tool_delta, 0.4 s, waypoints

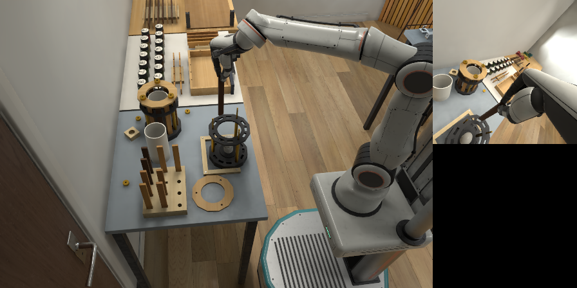R 20 748 929, -2 100 4, -47 -4 88, 0, tips 22 55 176, 23 80 178, 9 64 89, -15 61 79, -31 60 72. Base. Camera 1950, 0 77 64, 100 0 0

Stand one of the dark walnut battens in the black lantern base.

R500500507500500500500t502511497i502489496m500500500r500501500l501499500 B500500500
